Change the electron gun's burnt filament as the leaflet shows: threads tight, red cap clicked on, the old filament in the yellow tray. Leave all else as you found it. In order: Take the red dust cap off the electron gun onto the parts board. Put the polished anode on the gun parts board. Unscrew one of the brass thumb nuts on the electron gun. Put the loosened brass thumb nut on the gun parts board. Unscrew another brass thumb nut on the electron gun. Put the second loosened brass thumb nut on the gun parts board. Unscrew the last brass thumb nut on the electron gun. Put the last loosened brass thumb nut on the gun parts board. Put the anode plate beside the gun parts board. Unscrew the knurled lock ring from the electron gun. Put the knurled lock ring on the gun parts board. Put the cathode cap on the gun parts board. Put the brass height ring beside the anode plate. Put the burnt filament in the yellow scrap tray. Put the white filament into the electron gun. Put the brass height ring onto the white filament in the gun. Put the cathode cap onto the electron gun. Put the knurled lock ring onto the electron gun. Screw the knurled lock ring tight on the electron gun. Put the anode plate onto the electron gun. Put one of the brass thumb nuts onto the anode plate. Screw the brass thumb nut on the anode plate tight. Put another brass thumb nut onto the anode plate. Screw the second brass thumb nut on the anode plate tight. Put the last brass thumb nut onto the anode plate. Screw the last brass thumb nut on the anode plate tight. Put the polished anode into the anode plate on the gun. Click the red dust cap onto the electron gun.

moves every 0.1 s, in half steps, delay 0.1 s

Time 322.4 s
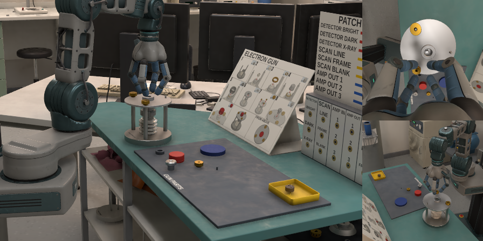C517 R475614695500600501597500475038t500471657i527500657m500528658r471500657e428541642

R567508400498424500500
R569516400498422500500
R566532403498422500500
R564548409498422500500
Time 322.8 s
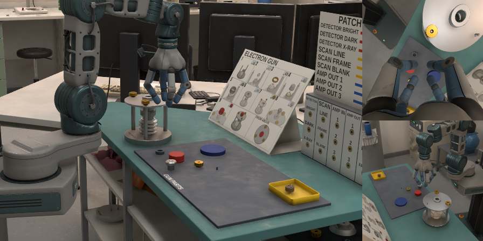C517 R490617674500600501595500531038t500472657i527500657m500528658r471500657e433541631

R559560412500424500500
R559564414500424500500
R556562416500422498500
R553560424500422498500
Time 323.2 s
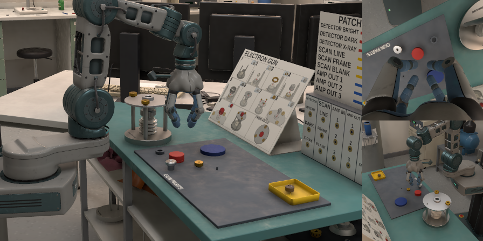C517 R503630655499600500564500577038t500472657i527500657m500528658r471500657e442541624

R546554432500422498500
R537544445500422500500
R524528463498440498500
R511512484498470498500
